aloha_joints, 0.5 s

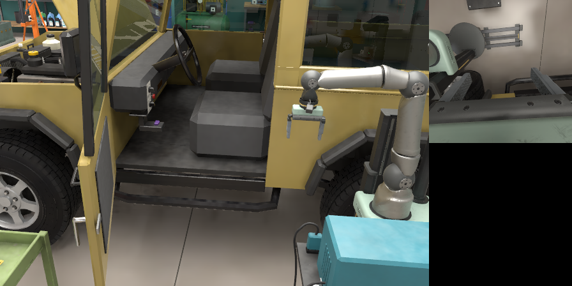R joints 80 -1 -10 98 0 83 -91, 34 -395 1173, 0 0 -100, 0 -100 0, 110. Torso joints 471. Base. Camera 1460 -634 1802, -90 -7 -43, -9 100 3
[1.403, -0.013, -0.180, 1.703, -0.002, 1.452, -1.583, 1.00, 0.471, 0.000, 0.000, 0.000]

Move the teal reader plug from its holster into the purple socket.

[1.379, -0.008, -0.168, 1.721, 0.072, 1.430, -1.557, 0.64, 0.471, 0.000, 0.000, 0.000]
